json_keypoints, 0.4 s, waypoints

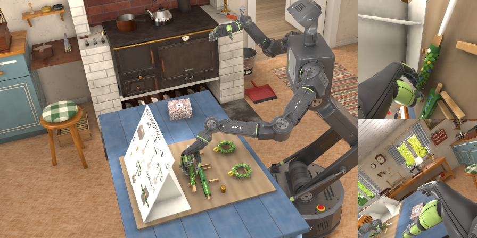R 443 -237 313, 23 94 -24, 97 -20 12, 96, tips 15 -12 123, 21 106 124, 4 106 125, -13 107 122, -28 104 102. L 621 557 34, -4 67 -74, -100 -6 1, 15, tips 15 -32 124, 24 -62 126, 6 -63 125, -10 -40 63, -21 -39 56. Base. Camera 524 1885 1199, 8 -83 -55, -100 -3 -9
{"right": {"points": [416.0, -350.3, 341.0, 386.7, -225.2, 305.7, 499.4, -248.7, 319.4], "thumb": [14.9, -12.1, 123.1], "index": [21.1, 105.6, 124.2], "middle": [3.9, 106.3, 125.3], "ring": [-12.6, 106.7, 121.6], "little": [-28.2, 104.4, 102.2]}, "left": {"points": [626.5, 476.0, 122.9, 604.0, 555.7, 34.3, 638.9, 557.7, 34.2], "thumb": [15.5, -32.4, 123.7], "index": [24.4, -62.0, 125.8], "middle": [5.7, -62.7, 125.2], "ring": [-9.6, -40.2, 62.6], "little": [-20.8, -39.2, 56.2]}, "base": [0.0, 0.0, 0.000]}

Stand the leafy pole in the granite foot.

{"right": {"points": [415.8, -350.5, 341.1, 386.5, -225.4, 305.7, 499.3, -248.9, 319.5]}, "left": {"points": [627.5, 475.6, 157.5, 612.4, 555.7, 68.8, 632.4, 556.8, 68.7], "thumb": [16.8, -45.7, 119.2], "index": [22.9, -52.5, 122.7], "middle": [5.4, -55.7, 122.1], "ring": [-9.7, -40.3, 58.5], "little": [-20.9, -39.8, 53.3]}, "base": [0.1, 0.1, 0.000]}
